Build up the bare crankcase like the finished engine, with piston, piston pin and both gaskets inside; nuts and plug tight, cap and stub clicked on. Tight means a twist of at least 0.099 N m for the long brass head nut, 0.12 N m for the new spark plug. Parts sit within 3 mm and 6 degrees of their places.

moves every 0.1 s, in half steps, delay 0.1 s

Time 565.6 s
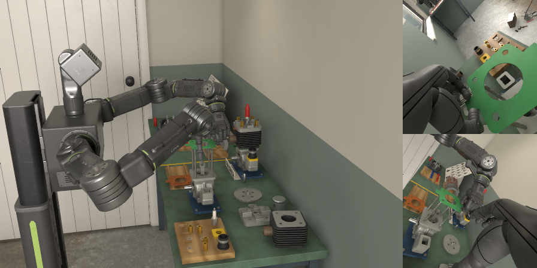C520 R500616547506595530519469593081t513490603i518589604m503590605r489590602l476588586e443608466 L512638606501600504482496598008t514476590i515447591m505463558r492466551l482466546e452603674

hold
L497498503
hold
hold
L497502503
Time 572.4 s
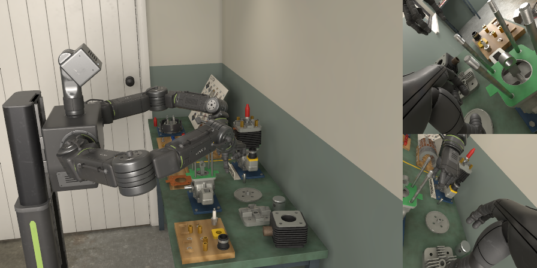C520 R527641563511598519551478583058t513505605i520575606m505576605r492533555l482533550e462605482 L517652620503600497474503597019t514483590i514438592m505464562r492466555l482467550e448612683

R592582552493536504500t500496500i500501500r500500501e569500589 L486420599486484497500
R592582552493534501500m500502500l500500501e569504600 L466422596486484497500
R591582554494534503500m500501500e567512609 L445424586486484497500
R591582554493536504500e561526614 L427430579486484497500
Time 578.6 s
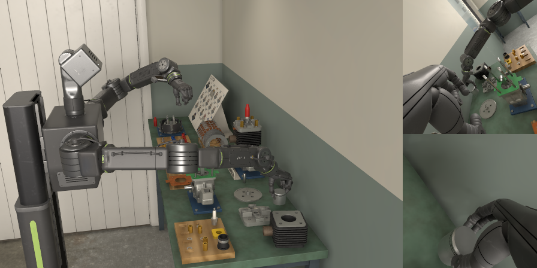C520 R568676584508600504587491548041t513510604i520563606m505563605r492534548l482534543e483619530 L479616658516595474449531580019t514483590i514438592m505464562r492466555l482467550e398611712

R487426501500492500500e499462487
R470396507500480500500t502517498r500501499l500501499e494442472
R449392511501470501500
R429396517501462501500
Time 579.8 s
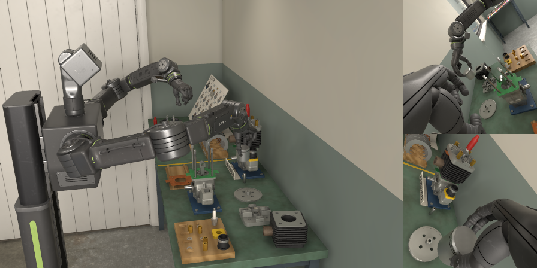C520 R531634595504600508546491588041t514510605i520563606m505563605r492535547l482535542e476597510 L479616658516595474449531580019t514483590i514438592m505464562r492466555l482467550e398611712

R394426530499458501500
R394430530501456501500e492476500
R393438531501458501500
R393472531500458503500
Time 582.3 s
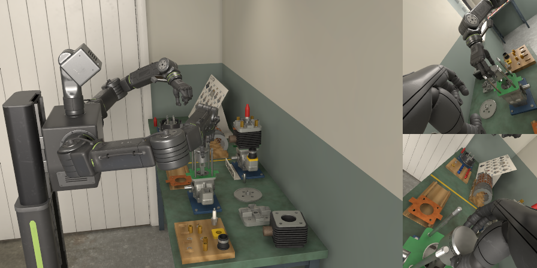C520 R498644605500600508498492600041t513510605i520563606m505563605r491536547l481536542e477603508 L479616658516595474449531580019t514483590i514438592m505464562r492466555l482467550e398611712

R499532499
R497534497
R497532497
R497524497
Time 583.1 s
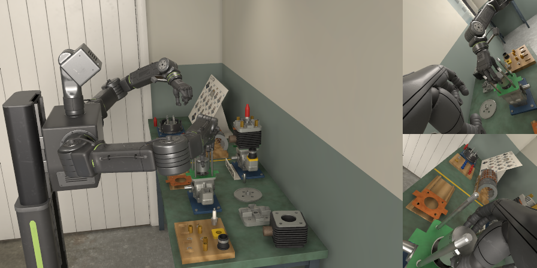C520 R498652605500600508498492600041t513510605i520563606m505563605r491536547l481536542e478608508 L479616658516595474449531580019t514483590i514438592m505464562r492466555l482467550e398611712

Rt500499500i500501500m500501500
Rt500499500m500501500
Rt500498500i500502500m500502500
Rt500498500i500503500m500502500
Rt500495500i500507500m500507500r500499501l500499501
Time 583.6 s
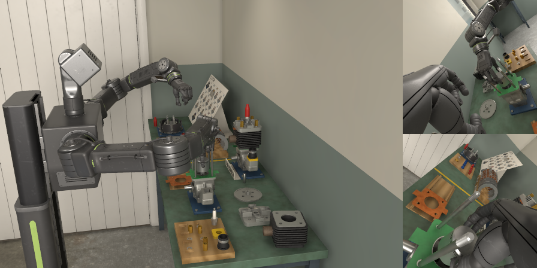C520 R498653605500600508498492600045t513507605i520565606m505565606r491536547l481536542e478608508 L479616658516595474449531580019t514483590i514438592m505464562r492466555l482467550e398611712

Ri500509500m500508500l501498502
Rt500498500i500506500r500498505l500499503
Rt500501500r500499504l501499505
hold
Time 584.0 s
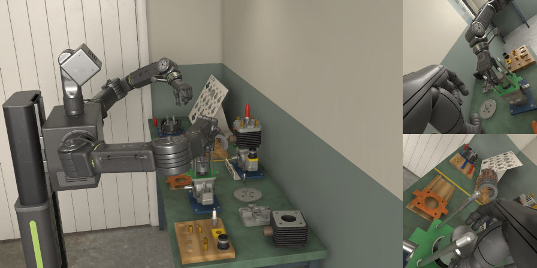C520 R498653605500600508498492600057t513504605i520573606m505573606r491534550l482534545e478608508 L479616658516595474449531580019t514483590i514438592m505464562r492466555l482467550e398611712

Rr500500502l500500503
Rr500500502
Rl500500501
Rr500500502
hold
Rr500500502l501500501
Lt500501504i500497505m500500504
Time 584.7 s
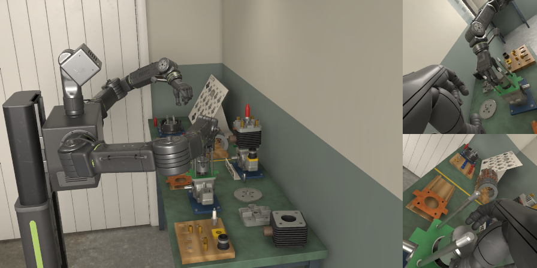C520 R498653605500600508498492600056t513505605i520573606m505573606r491534554l482534549e478608508 L479616658516595474449531580019t514483590i514438592m505464562r492466555l482467550e398611712

Lt500508510i501488511m499496519
Rl500499501 Lt500519514i502479513m499481536
Lt500523509i504477507m500454537
Lt499519503i505488502m501451524
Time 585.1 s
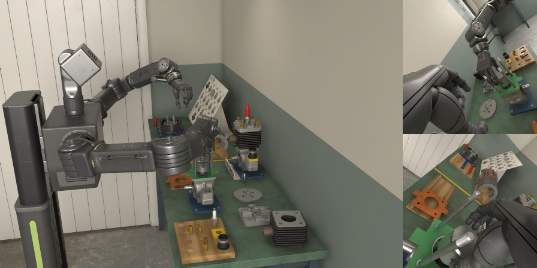C520 R498652605500600508498492600056t513505605i520573606m505573606r491534555l482533550e478608508 L479616658516595474449531580055t514500604i515417605m504447597r492466555l482467550e398611712

Li505494499m501467507
Lt499505499m501484500
hold
Li500499500
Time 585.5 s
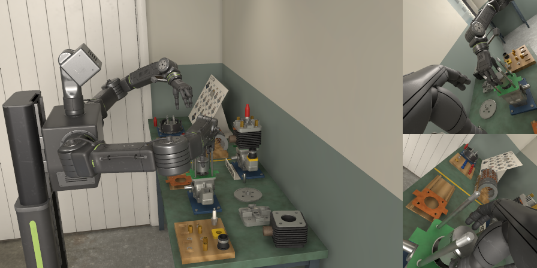C520 R498653605500600508498492600056t513505605i520573606m505573606r491534555l482533551e478608508 L479616658516595474449531580080t513510603i520411604m505411605r492466555l482467550e398611712

hold
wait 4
R497484497e499490501 L523524489504486501500t500495501i500502500m500502500
R497468497e499482504 L548550480507472504500t500487501i500507501m500508500
R499444499e496470504 L571570472508460506500t500483501i500512501m500513500
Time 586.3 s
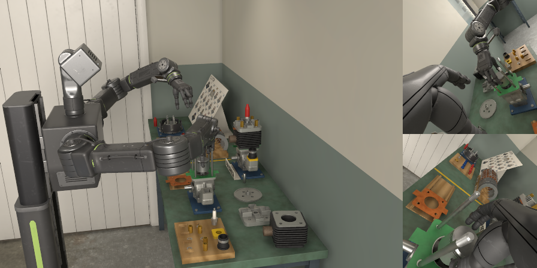C520 R498651605500600508498492600056t513505605i520573606m505573606r491534555l482533551e478606508 L481618658517596476445530578080t513508604i520412605m506411605r492466555l482467550e400611712

R499428493501500501500 L576576469508456506500t500486500i500514500m500512500
R499420470504502501500 L579578469508454506500t500487500i500512500m500512500e555490484
R498418439508506500500 L579580469507454507500t500486500i500512500m500512500r500501500
R498430408511510500500 L581580467507454507500t500491500i500513500m500512500
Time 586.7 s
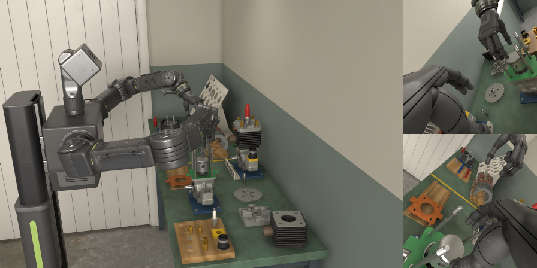C520 R499639603500600509499491600056t513505605i520573606m505573606r491534555l482533551e475601504 L495632654517597485426523563050t513490604i520428605m505427605r492466555l482467550e409610710

R498440388513512499500 L581580467509454508500i500512500m500512500
R500452378514512500500e439512400 L581580467509454508500t500497500i500505500m500505500
R500456376513512499500 L582580469507454510500i500503500m500505500
R500458376514514500500 L582582469506452508500m500503500
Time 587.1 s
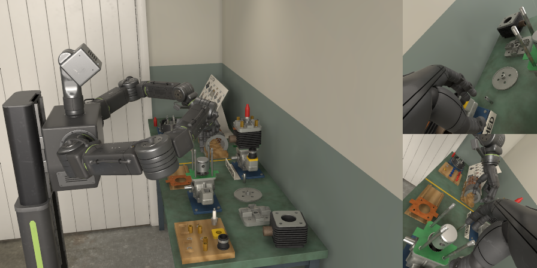C520 R499629584501599517506483598056t513505605i520573606m505573606r491534555l482533551e465603486 L509646649514599493410515542030t513482604i520440605m505438605r492467555l482467550e423609704

R498458377513514499500 L582582472504452510500i500502500m500502500
R498458377513514499500 L582580472503452508500t501494499i500505499m500504499r500499498l501500499
R498460377513512499500 L582580472503454508500t500499500i500501500m500501500r499500500l501500500
R500462384513512499500 L582580472501454510500t500496499i500502499m500503499e588524415
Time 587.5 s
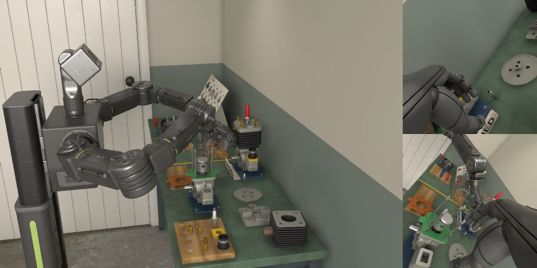C520 R500622563504597525514475596056t513505605i520573606m505573606r491534555l482533551e452608472 L523660644508600498402508515023t513479604i520443605m505442605r492466554l482467549e438613693

R498466397511510500500 L581580473501454510500t499502501i500498501m500499501r500500501l500500501
R498476431 L573574474501458510500
R497488466503504500500 L562562480501464507500t500502501
L538540487501476504500m500499500
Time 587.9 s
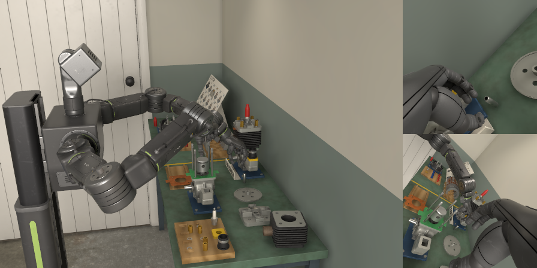C520 R500617547506595531518469593056t513505605i520573606m505573606r491534555l482533551e444610466 L537674640501600500401501490025t512480605i520442606m505442605r492466555l482467550e452618678

L518520496
hold
hold
hold
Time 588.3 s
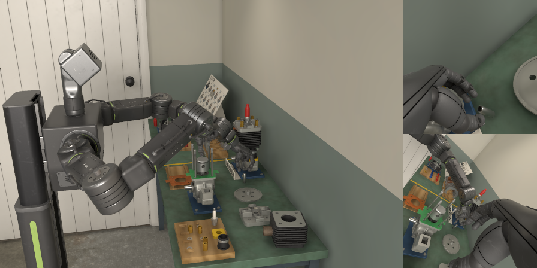C520 R500616547507595531519469593056t513505605i520573606m505573606r491534555l482533551e444610466 L541678639500600500402500482026t513480605i520442606m505441605r492466555l482467550e454619674

hold
hold
R499498504 L499498504
L500498506
R499498504
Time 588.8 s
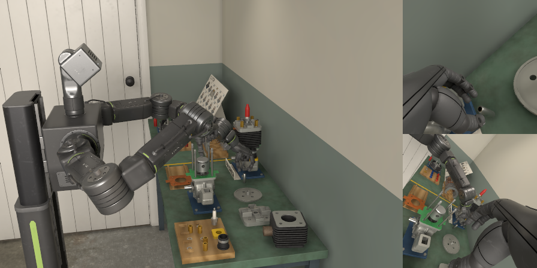C520 R500616547506595531519469593056t513505605i520573606m505573606r491534555l482533551e444610466 L541678639500600500402500482026t513480605i520442606m505441605r492466555l482467550e454619674

hold
R497500503
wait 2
L497508500
L497514500
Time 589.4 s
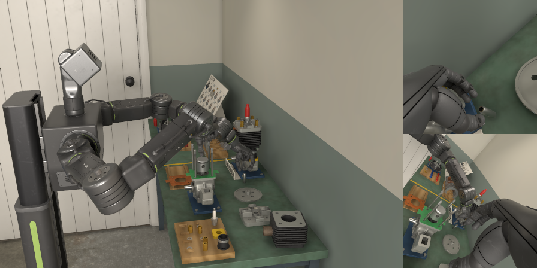C520 R500616547507595531519469593056t513505605i520573606m505573606r491534555l482533551e444610466 L541678639500600500402500482026t513480605i520442606m505441605r492466555l482467550e454620674

L497522500
L497524500
L497524500
L497522500
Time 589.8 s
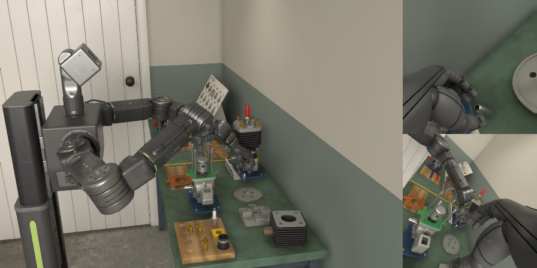C520 R500616547507595531519469593056t513505605i520573606m505573606r491534555l482533551e444610466 L541681639500600500402500482026t513480605i520442606m505441605r492466555l482467550e454622674

L499516501
L499510501
Lr499500501
hold
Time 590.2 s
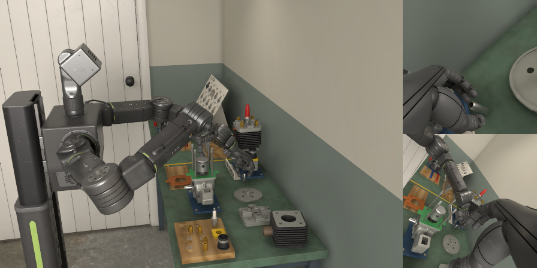C520 R500616547507595531519469593056t513505605i520573606m505573606r491534555l482533551e444610466 L541684639500600500402500482026t513480605i520442606m505441605r492466555l482467550e454623673

hold
Lt500494500i500507500m500505500r500499501
hold
Lt500494500i500507500m500505500
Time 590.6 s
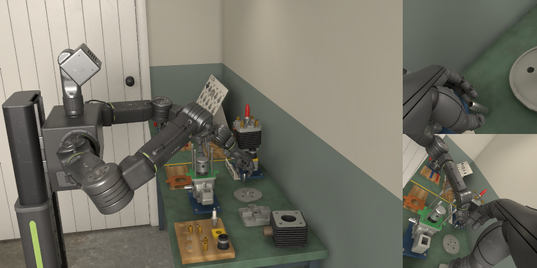C520 R500616547507595531519469593056t513505605i520573606m505573606r491534555l482533551e444610466 L541684639500600500402500482018t513476605i520446606m505445605r491467555l482467550e454623673

Lt500494500i500507500m500505500
Lt500495500i500507500m500505500
Lt500495500i500507500m500505500
Lt500494500i500507499m500506500
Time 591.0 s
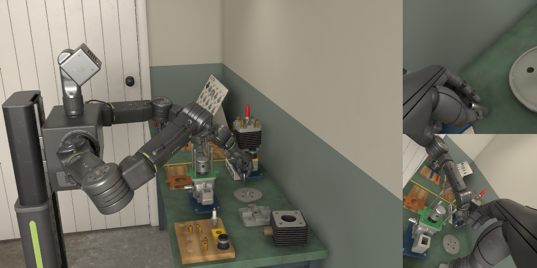C520 R500616547507595531519469593056t513505605i520573606m505573606r491534555l482533551e444610466 L541684639500600500402501482007t513471605i520453606m505450606r492466555l482467550e454623673

Lt500497499i499503499m500501499
Lt501492497i499504498m500503498r500500499l500500499
Lt501488495i499504498m499505497r500500497l501500498
L500496500t501487495i499505498m499507497
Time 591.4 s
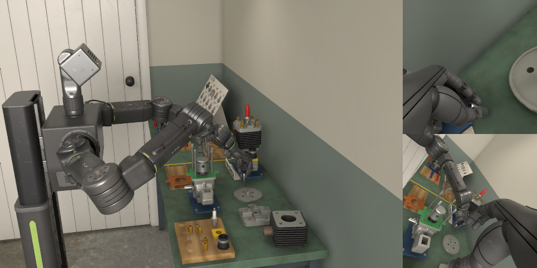C520 R500616547507595531519469593056t513505605i520573606m505573606r491534555l482533551e444610466 L541684639500600500402500482003t513469604i520457605m505450605r492467554l482467549e454623673

L499488501m499508497r500500497l501500498
L497478500m500509496l501500498
L497470500r500500498
L497466500t499494498i500501500m500507497r500500498l500500498
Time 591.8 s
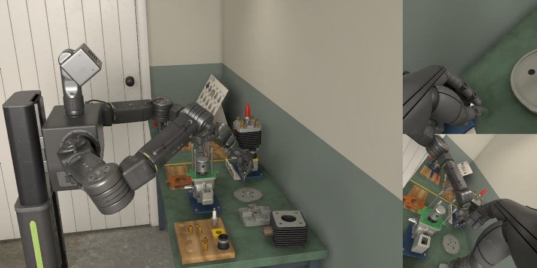C520 R500616547506595531519469593056t513505605i520573606m505573606r491534555l482533551e444610466 L541682639500600500402500482001t513467604i520458605m505450606r492467551l483467547e454622674

L497466503r500500498l500500498
L497472503r500499498e503482500
Li499500500l500499498
hold
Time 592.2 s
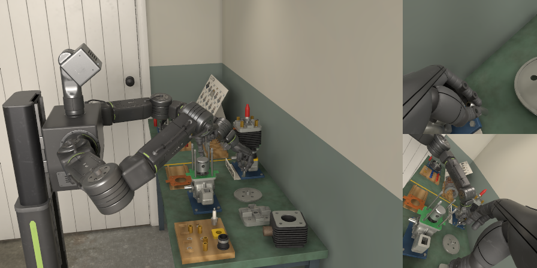C520 R500616547507595531519469593056t513505605i520573606m505573606r491534555l482533551e444610466 L541677639500600500402500482001t513468604i520458605m505450606r492466549l482467545e454619674

hold
Lm500508496r500499499l500499499
hold
L499476501
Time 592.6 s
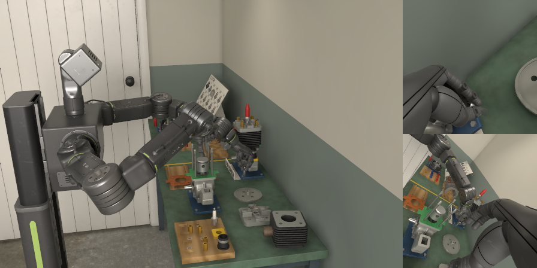C520 R500616547507595531519469593056t513505605i520573606m505573606r491534555l482533551e444610466 L541677639500600500402500482001t513468604i519458605m505450606r492465548l482466543e454619674

L499440501
L499406501496498501500
L496394501489498506500
L494398503479496510500
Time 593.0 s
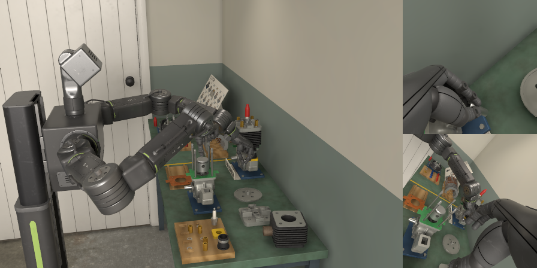C520 R500616547507595531519469593056t513505605i520573606m505573606r491534555l482533551e444610466 L541664639499600498402498481001t513468604i519458605m505450605r492465548l482466543e453614675

L496410504469494514500e497474500
L493422504460492517500e494480503
L487426501456492518500e497486503
L480430500455492517500e493490510
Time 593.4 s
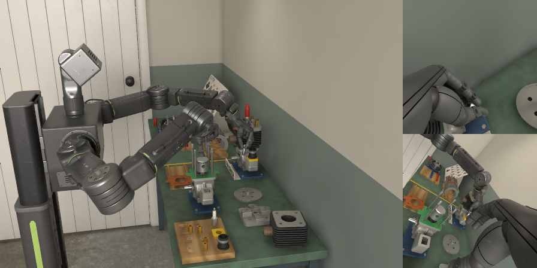C520 R500616547506595531519469593056t513505605i520573606m505573606r491534555l482533551e444610466 L540650638490597477403485479001t513468604i519458605m505450605r492465548l482466543e452609676

L473432499455492517500
L465438496455492514500t498492497r499499499
L458442492455492514500t498491497m500509496
L450446490455492511500t499490496i500501499l500499500
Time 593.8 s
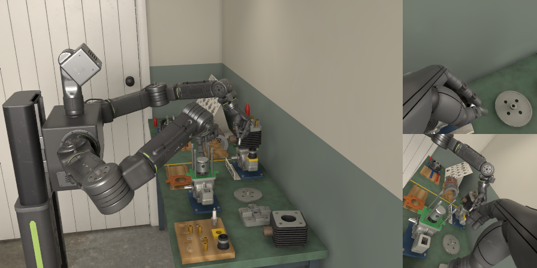C520 R500616547507595531519469593056t513505605i520573606m505573606r491534555l482533551e444610466 L535638637484586451406471480001t512468604i519458605m505450605r491464547l482466543e449609680

L445450487453490510500
L439456485453490507500
L433462482452490506500t499490497
L429466480453488504500m499509496e444522560
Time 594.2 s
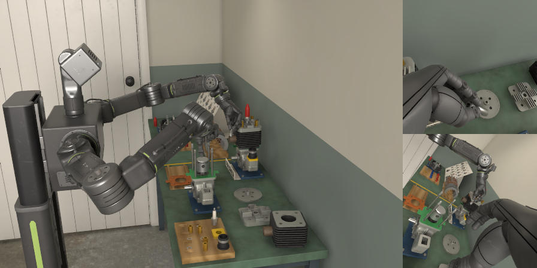C520 R500616547506595531519469593056t513505605i520573606m505573606r491534555l482533551e444610466 L525630633484568429409462484001t513468604i520458604m506450606r491464547l482465543e442612689

L425470479452488503500
L421474478452486500500
L419478476452486497500
L418488475453484496500m500510495
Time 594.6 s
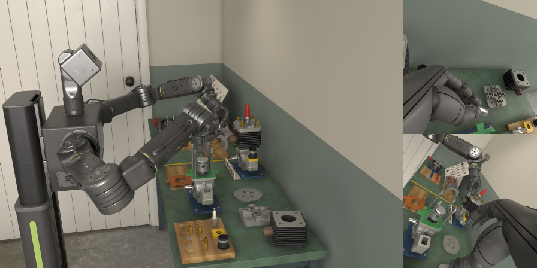C520 R500616548506595531519469593056t513505605i520573606m505573606r491534555l482533551e444610466 L513624628491546411410459487001t513468604i520458605m505450606r491464547l482465543e431616700

L418504475453484493500
L422528476455484492500
L433552479455484489500
L449572483456482487500e436542524
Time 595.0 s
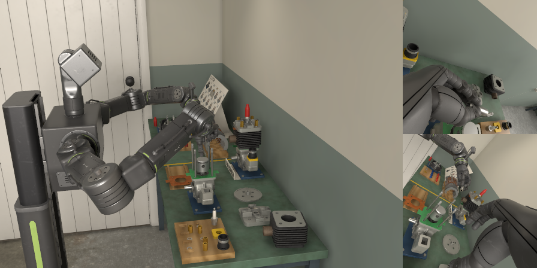C520 R500616548506595531519469593056t513505605i520573606m505573606r491534555l482533551e444610466 L500627624503520402409460489001t513468604i520458605m505450606r491464547l482465543e417623707

L466584489455482486500e452544514
L477594494462484487500i500500501e467552504
L486608497472488492500e480570494
L492610497484494496500e483592486
